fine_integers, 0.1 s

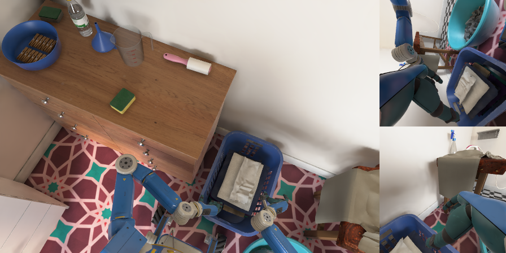R 564 -319 498, 62 20 -76, 30 -95 0, 55, tips 15 -1 125, 16 94 125, 6 44 75. L 407 -41 517, 61 4 -79, -7 100 0, 55, tips 15 1 125, 15 -94 125, 7 -44 74. Base. Camera 244 28 1791, 34 13 -93, 41 -91 2
56383,-31913,49814,-28191,-4308,-10315,5467,1512,-79,12465,1551,9422,12524,629,4354,7454,40685,-4051,51718,-870,24792,263,5523,1475,120,12475,1517,-9410,12542,663,-4397,7425,0,0,0

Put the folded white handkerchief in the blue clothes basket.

56264,-31985,49901,-28202,-4287,-10272,5464,1520,-69,12467,1555,9444,12521,626,4313,7399,40576,-3955,51874,-941,24771,328,5516,1483,110,12478,1523,-9431,12540,661,-4390,7427,-6,-25,-2
